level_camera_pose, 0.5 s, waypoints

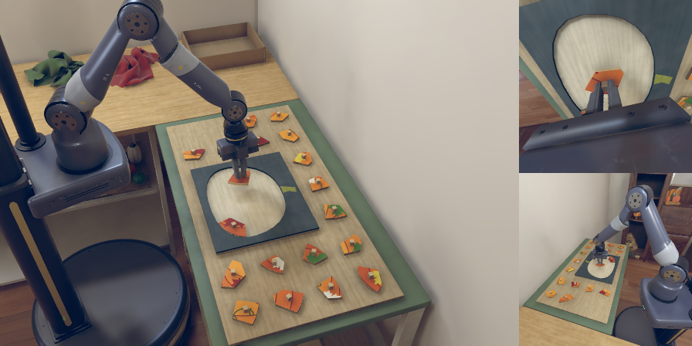R -61 1027 1126, 6 99 -13, 92 0 39, 11. Base. Camera 1915, 0 67 74, 100 0 0
R485757531506599487592500539011 B500500500

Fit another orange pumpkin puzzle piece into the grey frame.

R494757500511599490570500572000
